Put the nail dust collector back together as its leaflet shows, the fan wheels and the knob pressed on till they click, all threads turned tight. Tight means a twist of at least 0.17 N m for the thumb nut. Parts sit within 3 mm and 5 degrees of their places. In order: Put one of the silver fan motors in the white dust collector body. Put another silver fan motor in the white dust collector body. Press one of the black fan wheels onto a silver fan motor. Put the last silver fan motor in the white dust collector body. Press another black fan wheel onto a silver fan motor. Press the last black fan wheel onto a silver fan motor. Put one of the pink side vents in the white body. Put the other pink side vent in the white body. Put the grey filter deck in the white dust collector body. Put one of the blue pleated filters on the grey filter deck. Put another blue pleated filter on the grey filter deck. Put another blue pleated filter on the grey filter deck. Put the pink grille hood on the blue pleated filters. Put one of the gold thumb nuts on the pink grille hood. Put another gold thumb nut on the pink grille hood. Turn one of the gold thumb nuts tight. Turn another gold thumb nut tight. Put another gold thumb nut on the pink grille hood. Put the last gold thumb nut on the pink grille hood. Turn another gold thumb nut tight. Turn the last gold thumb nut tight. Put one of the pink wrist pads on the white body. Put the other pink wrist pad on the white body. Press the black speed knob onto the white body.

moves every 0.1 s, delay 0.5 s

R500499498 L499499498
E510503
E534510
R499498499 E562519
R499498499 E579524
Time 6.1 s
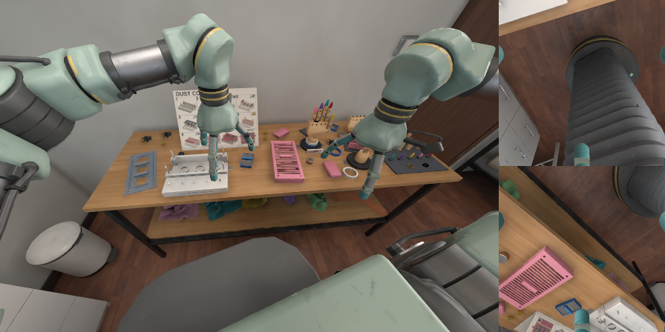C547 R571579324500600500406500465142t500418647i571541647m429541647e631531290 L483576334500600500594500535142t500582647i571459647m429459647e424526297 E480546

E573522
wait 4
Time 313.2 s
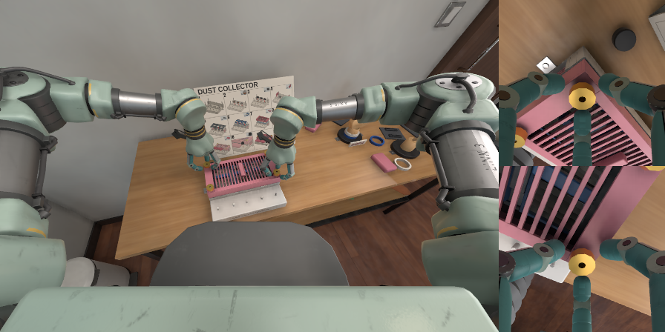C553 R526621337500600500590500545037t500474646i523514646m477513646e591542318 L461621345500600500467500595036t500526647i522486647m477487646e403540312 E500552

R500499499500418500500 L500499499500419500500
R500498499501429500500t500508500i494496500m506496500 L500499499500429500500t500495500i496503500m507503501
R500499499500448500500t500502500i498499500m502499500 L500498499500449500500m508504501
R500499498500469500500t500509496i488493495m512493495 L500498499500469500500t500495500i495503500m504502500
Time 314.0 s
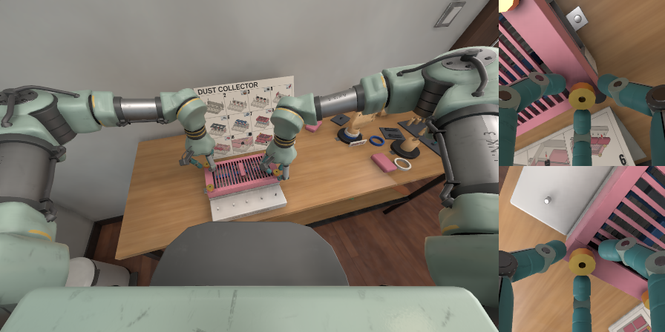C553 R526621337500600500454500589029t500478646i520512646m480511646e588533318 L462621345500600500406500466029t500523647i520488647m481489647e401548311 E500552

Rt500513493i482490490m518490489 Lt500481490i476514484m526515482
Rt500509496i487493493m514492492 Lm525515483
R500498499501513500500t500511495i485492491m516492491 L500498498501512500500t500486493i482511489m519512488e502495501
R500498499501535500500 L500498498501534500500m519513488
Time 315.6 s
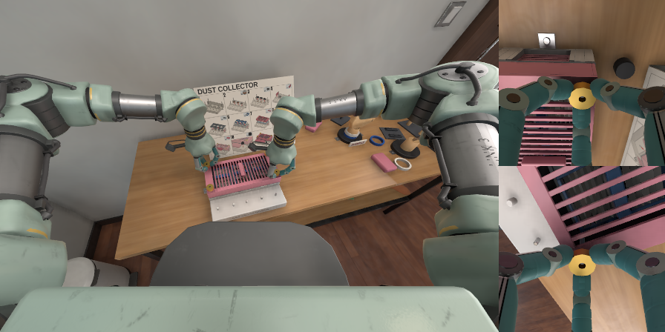C553 R526621337500600499575500566018t500483644i515508644m485508644e590540318 L462621345500600500443500582017t500517645i514491645m486492646e403541311 E500552

R501497499500582500500 L500498499501580500500
R501497499500582500500e503522499 L500498499501581500500
R501497498500582500500 L500498499501581501500
R500497498500581500500 L501498499500581501500
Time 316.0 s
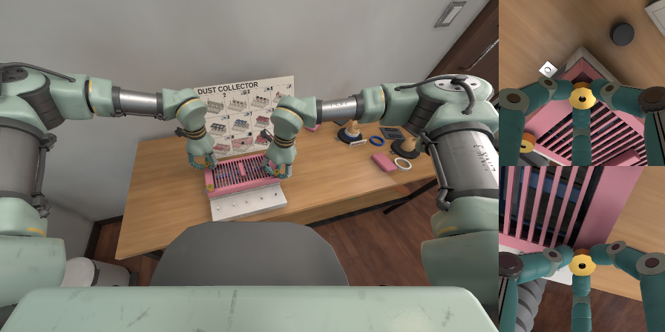C553 R526621337500600500599500489017t500483644i515508644m485508644e592545318 L462621345500600500521500598017t500517645i514491645m486492646e404537312 E500552

R500497498500581500500 L501498499500581501500t500479488i477517483
R501497498500581500500 L501498499500580501500
R501497498500582500500 L501498499500580500500
R501497498499582500500 L501498499500580500500
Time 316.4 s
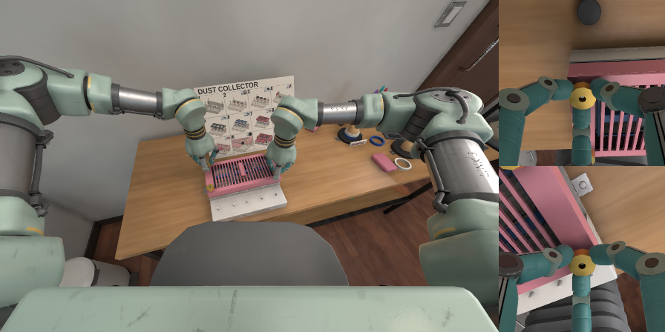C553 R526621337499600500558500419017t500483644i515508644m485508644e594551318 L462621345500600501586499551017t500517646i514491645m486492646e405534312 E500552

R500497498499582500500 L501498499500581500500
R500497499499582500500 L501498498500581500500e508492502
R500497498500582500500 L501497498501581500500
R500497498500582500500 L501497498501581500500
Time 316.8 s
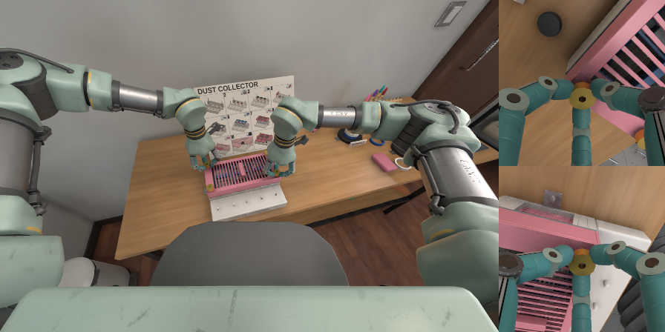C553 R526621336500600500480500402017t500483644i515508644m485508644e594557317 L461621345500600500596500473017t500517645i514491645m486492646e407531312 E500552

R500497498500581500500 L501498498501580501500
R500497498500581500500e494528496 L501498498500580501500
R500497498500571500500t500509496i487495494m512493494 L501497498500570501500t500489495i488509493m515509492
R500497498500552500500t500501500i499500500m501500500 L501497498500551500500t500501500i499500500m501500500
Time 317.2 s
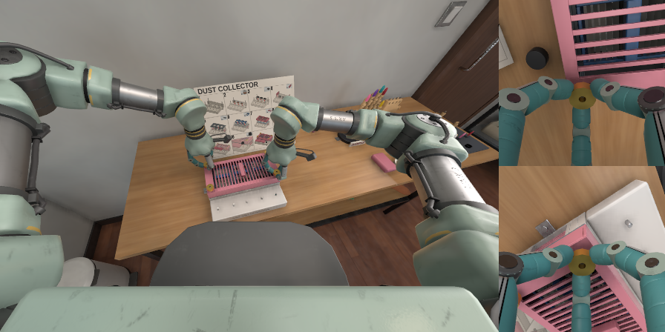C553 R526621336500600500414500450017t500483644i515508644m485508644e594564316 L461621345500600500545500411017t500517645i514491645m486492646e408529312 E500552

R501497499500531500500t500499500i501501500m499501500 L500498498500531500500t500502500i501499500m499499500
Rt500498500i502501500m498501500 L500498498t500502500i502499500m498499500
Rt500497499i502501499m498501499 Lt500503499i503499499m498498499
R500499499 Lt500506500i506498500m494496499
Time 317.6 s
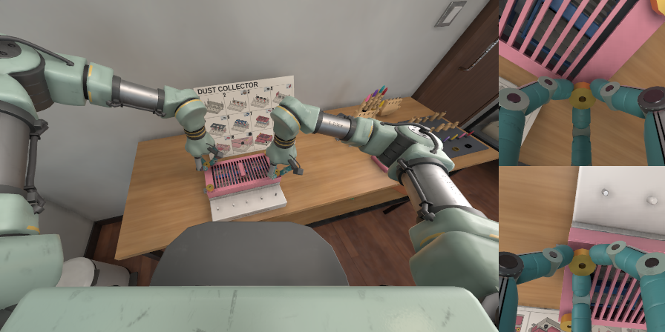C553 R526622336500600500404500529018t500483644i515508644m485508644e592572315 L462621345500600501467500406017t500517645i514491645m486491646e409527312 E500552

Rt500499500 Li506498500m494496499
Rt500499500i501501500m498501500 Lt500504501i505498501
Rt500497501i503502501m497502501 Lm498499501
Rt500496502i504503502m496502502
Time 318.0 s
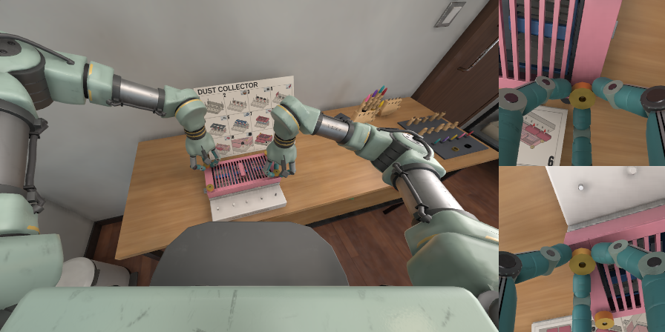C553 R526621337500600500415500553024t500480645i517509645m483510645e592575315 L462621345500600501443501418024t500520646i516489646m483490647e410527312 E500552

R500499499500496500500 L500499499500496500500
R500499499500477500500t500498501m498501501 L500499499500477500500
R501499499500454500500i501501501 L500499499500454500500
R501499499501435500500t500499500m499501500 L500499499500435500500
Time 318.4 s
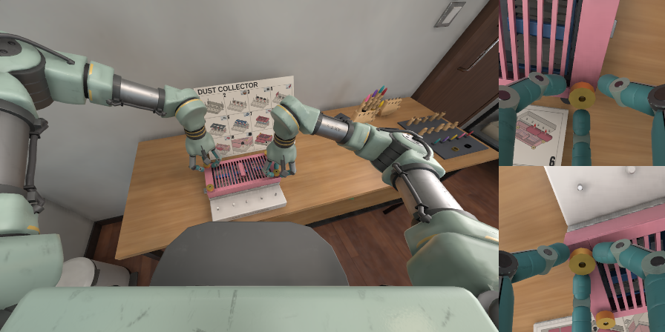C553 R526621337500600500415500553028t500478645i519510644m481511645e592575315 L462621345500600501443500418036t500526646i522487646m477486646e410527312 E500552

R501498499501425500500 L500499499500424499500
R500498499500421500500 L500498499500420499500
R500498499500419500500 L500498499501419499500
R500498499500419500500 L500499499500419500500
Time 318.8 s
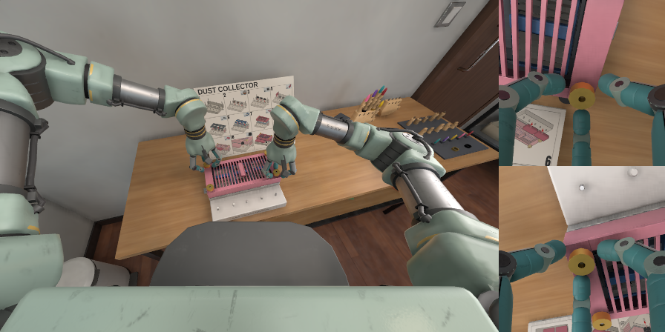C553 R526621337500600500408500539035t500474646i522512646m478512646e592573315 L462621345500600500457500410036t500526646i522487646m477486647e409527312 E500552

R500499499500419500500 L500499498500419500500e499506501
R500499499500419500500 L500499498500418500500
R500499499500418500500 L500498499500418500500
R500498499500418500500 L500499499500418500500
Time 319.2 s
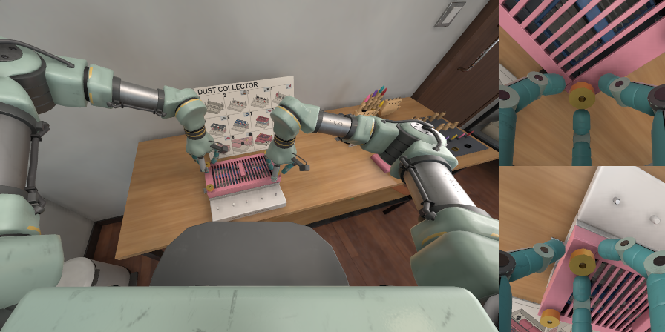C553 R526621337500600500407500463036t500474646i523513647m477513646e593566316 L462621345500600500533500406036t500526646i522487646m477487647e408529312 E500552

R500498499500418500500 L500499499500418499500
R500498499500419500500 L500499499501418499500
R500499499500419500500 L500498499501418500500
R500499499500419501500 L501498499500418500500
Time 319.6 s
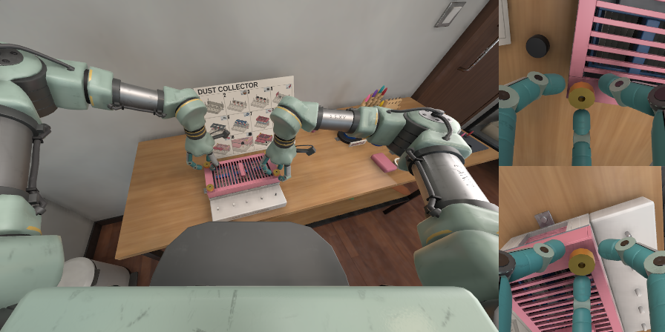C553 R526621337500600500465500406036t500474646i523513647m477513646e593559317 L461621345500600500592500461036t500526646i522487646m477487647e407531312 E500552

R501499499500418501500 L501499498500418500500
R501499499500418501500 L500499499500419499500e498511501
R501499498501418500500 L500499499500419499500
R500498499501419500500 L500499499500419499500
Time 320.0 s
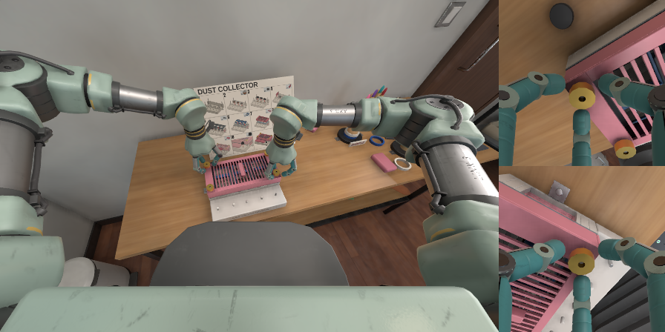C553 R526621337500600500545500411036t500474646i523513647m477513646e593552318 L461621345500600501591500542036t500526646i522487646m477487647e406534312 E500552

R500498499501419500500 L500498498500418500500
R500498499500419500500 L500498499500418500500
R500499499500418500500 L500499498500418500500
R500499499500418500500 L500499499500418500500
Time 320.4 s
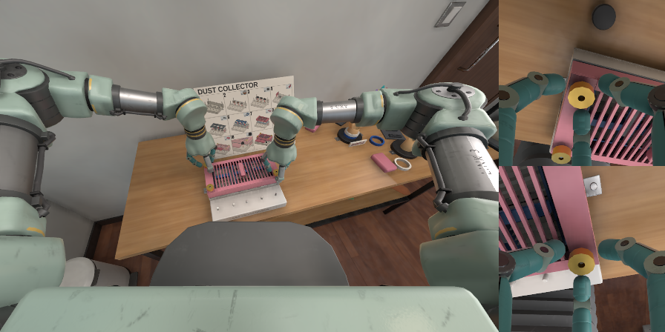C553 R526621337500600500597500474036t500474646i523513647m477513646e592546318 L461621345500600500531500595036t500526646i522487646m477487647e404537312 E500552

R500499499500418500500 L500499499500418500500e498512500
R500498499500418500500 L500499499500418500500
R501498499500418500500 L501499499500419499500
R501498499500419500500 L501499499500419499500
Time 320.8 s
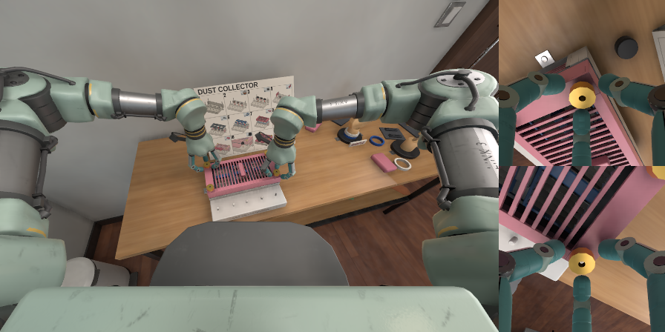C553 R526621337500600500584500553036t500474646i523513647m477513646e591541318 L462621345500600501450500587036t500526646i522487646m477487647e403540312 E500552

R501498499501422500500t500503500i496498500m503498500 L501498499500422499500t500496500i497502500m504503499
R500499498500439500500t500510500i495498500m508495500 L500499499500438500500t500491500i496503500m505503499
R500499499500459500500t500507500i495497500m506497500 L500498499500458500500t500496500m505503500
R500499498500478500500i495497500m504498500 Lt500495500i496502500m504502500
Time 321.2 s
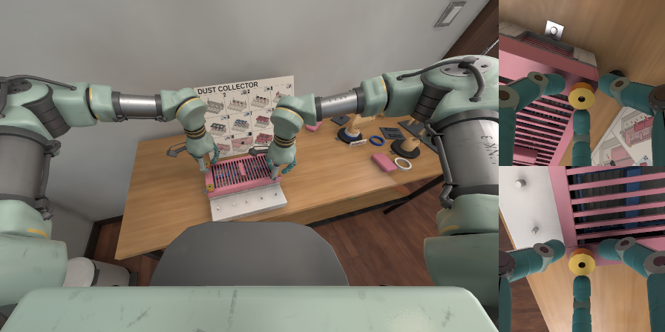C553 R526621337500600500517500599036t500474646i523513647m477513646e589536318 L461621345500600500402500521036t500526646i522487646m477487647e402543311 E500552

Ri498499500 Lt500497500i496502500m504502500
R500499499t500507497i491495495m510495495 Li496502500
Rt500511495i487492492m514492492 Lt500493497i492505496m509505496
Rt500511495i487492492m515492492 Lt500487493i485509491m516510490
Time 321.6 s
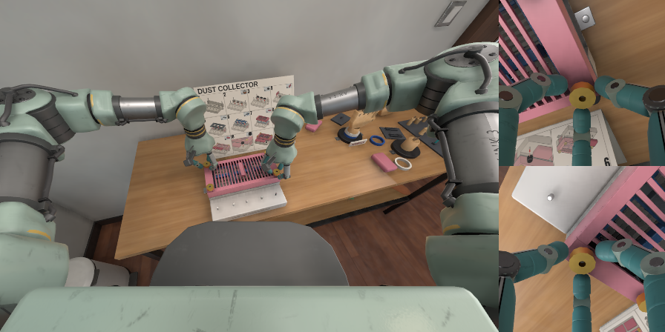C553 R526621337500600500450500587024t500481646i519511647m483510647e588532318 L462621345500600500411500454026t500520646i519489646m481489646e401548311 E500552

Rt500512494i485491491m517491491 Lt500485492i483510489m519511488
Rt500514493i482490489m519489489
Li483510489
Rm519490489
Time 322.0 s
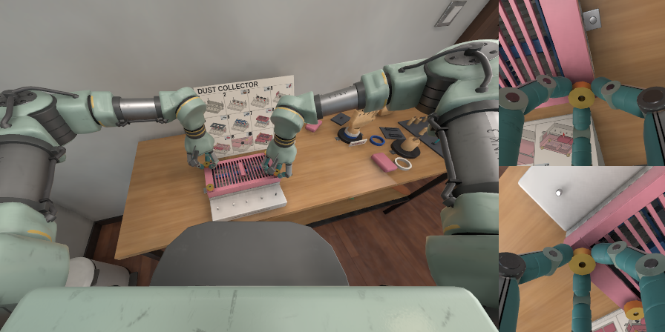C553 R526621337500600500443500582019t500483646i515509646m484509646e588532318 L462621345500600500415500447021t500518647i516491646m484490647e401548311 E500552

R500497498 L501497498
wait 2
R500497498500523500500 L501497498500523500500t500483491i479512487m522512486
R500497498500546500500 L501497498500546500500t500480489i477514484m525513483
R500498498500567500500 L501497498500567501500t500479488i476515483m526514482
R500498498500577500500t500516492i480488488m521488487 L501497498501576501500m527513482
R500497498500580500500t500518490i477487485m524487485 L501497498501580501500t500480488e507484503
R500497498500581500500t500521488i475486482m526485482 L501497498500581500500
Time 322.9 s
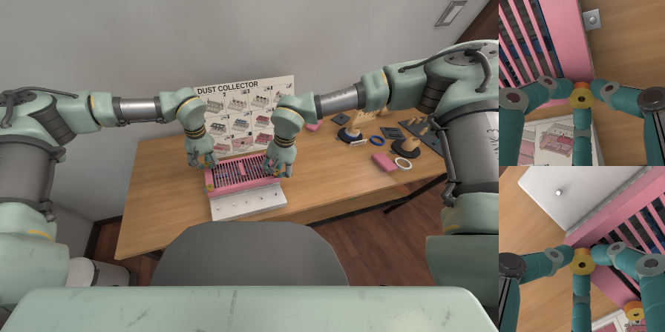C553 R526621336500600500443500582018t500483645i515509645m485508645e588532318 L462621345500600500415500447018t500517646i515491645m485492645e401548311 E500552

R500497499500582500500 L501497498500582500500
R500497499500582500500t500520489 L501497498500582500500
R500497499501582500500 L501497498500582501500
R500497499501582500500 L501497498500582501500i477516483m526511483
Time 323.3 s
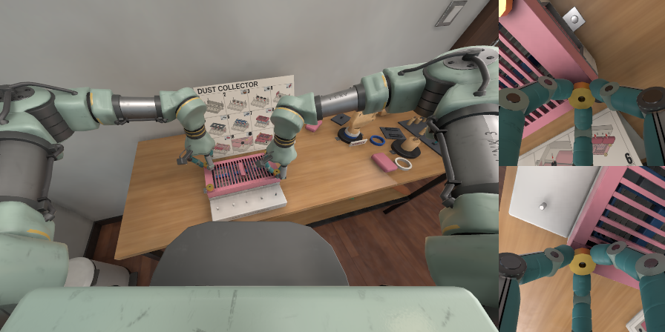C553 R526621336500600500502500600018t500484645i515508645m485509645e589535318 L461621345500600501400500506017t500516646i514491645m485493645e402544311 E500552

R500497499501582500500 L501497498500581501500
R500497499500582500500 L500497498500581501500e508486502
R500497499500582500500 L500497498500581500500
R501497499500582500500 L500497499500582500500
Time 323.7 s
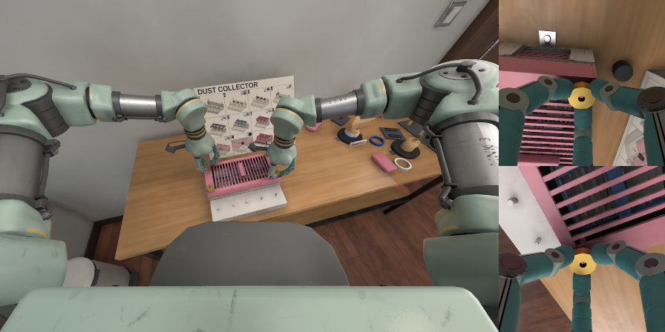C553 R526621336500600499575500566017t500484645i515508645m486508645e591540318 L462622345500600501437500578017t500517645i514491645m485493645e403541311 E500552

R501497499500582500500e504522500 L500496499500582500500
R501497499500582500500 L500496499500582500500
R501497499500582500500 L500496499501582501500
R501497498500581500500 L500496499501582501500
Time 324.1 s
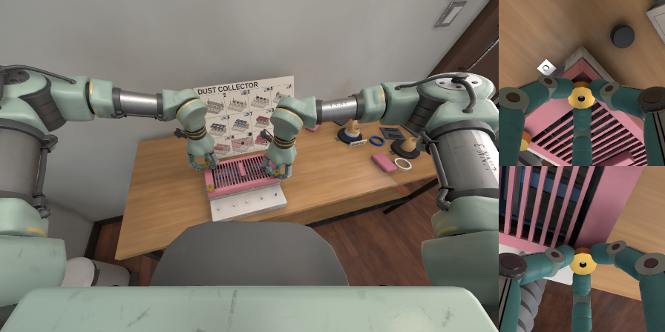C553 R526621336500600500599500489017t500484645i515508645m486508645e592545318 L462622345500600500515500599017t500517645i515492645m486492645e405537312 E500552

R501497498500581500500 L500496499501582500500
R501497498500581500500 L501496499500582500500
R501497498500582500500 L501496499500582500500
R501497498500582500500 L501496499500582501500
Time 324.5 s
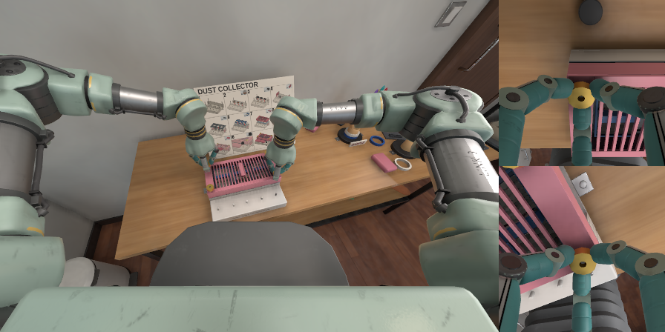C553 R526621336500600500558500419017t500484645i515508645m486508645e593551318 L462621344500600500583500555017t500516645i515492645m486492645e406533312 E500552

R501497497500582500500t500518490i476489485m523488486 L501496499501582501500
R501497497500582500500t500516491i479490487m520490488 L501496499501581500500
R500497497500582501500t500518490i476488485m523488485 L501496499500581500500
R500497497500581501500t500520488i474487482m526486482 L501496499500582500500e507492501
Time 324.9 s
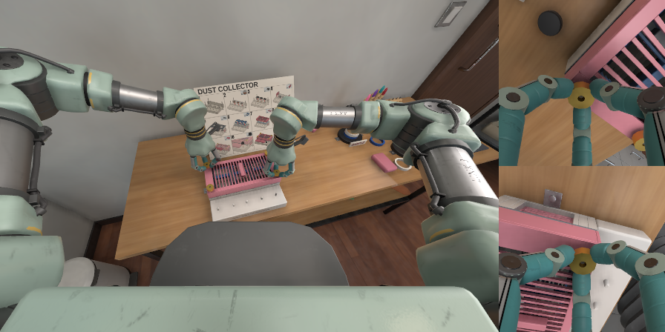C553 R526621336500600500480500402017t500484645i515508645m486508645e594558317 L462621344500600500597500475017t500516645i515492645m486492645e407531312 E500552

R500497497499581501500i474487483 L502496499500582501500
R500497497499578500500t500516492i480490488m520489488 L502496499500579500500t500485492i481512488m520509488
R499497497499561500500t500505498i493496497m507496497 L502496499500562500500t500495498i493504497m507503497
R499497498500541500500t500499500i501500500m499500500 L502496499500541500500t500501500i501500500m500499500
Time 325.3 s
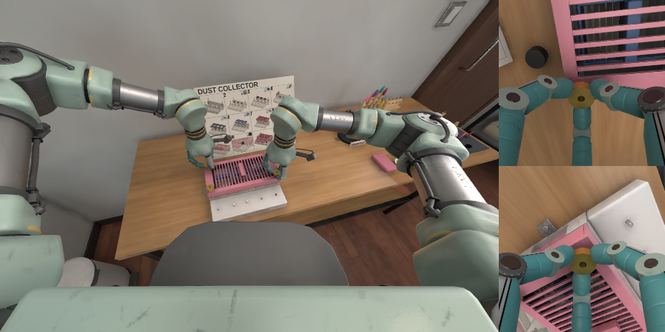C553 R526621336500600500414500450017t500484645i515509645m485508646e594565316 L462622344500600501547501412017t500516645i515492645m486492645e408529312 E500552

R499497498500521500500t500498500i502501500m498501500 L501496498501522500500t500502500i502499500m499499500
Rt500497499i503502499m498501499 L501497498t500502499i503499499m498498499
Rt500497499i503502499m497502499 Lt500503499i504498500m498498499
R500499499500501500500t500493501i504503501m495503500 Lt500506500i505497501m495496500
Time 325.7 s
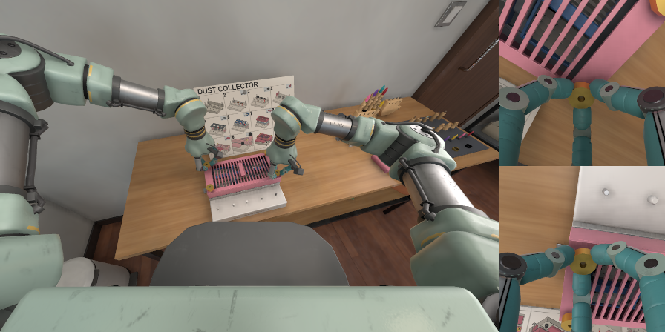C553 R526621336500600500404500529018t500484645i515509645m485508646e593571315 L461621344500600500468500405018t500517645i515491645m485492646e409527312 E500552

Ri504503501 Lt500505501i505497501
Ri503502501
hold
Lt500501500
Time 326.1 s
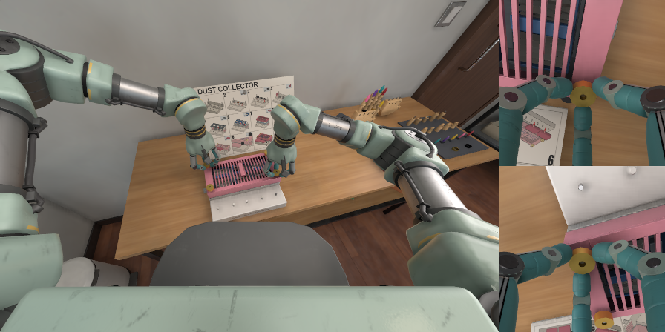C553 R526621337500600500415500553024t500480645i518510645m482510646e592573315 L462621345500600501444501417024t500520646i517490645m482490646e409526312 E500552

hold
L499500498
hold
hold
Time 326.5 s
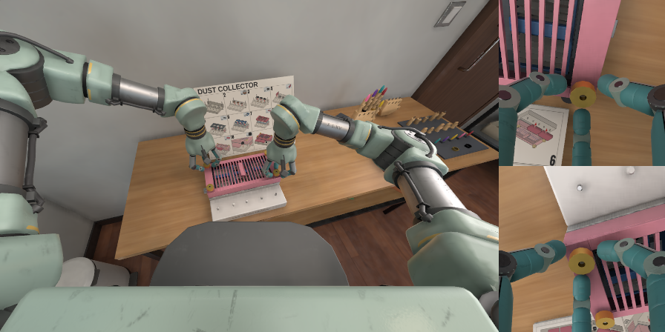C553 R526621337500600500415500553035t500474647i522513646m478513646e592573315 L462621345500600501443501418036t500526646i523487646m477487646e410526312 E500552

hold
L500499499
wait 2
R500499499500477500500 L500499499500477500500
R500499499500454500500 L500499499500454500500
R500499499500433500500 L500498499500433500500
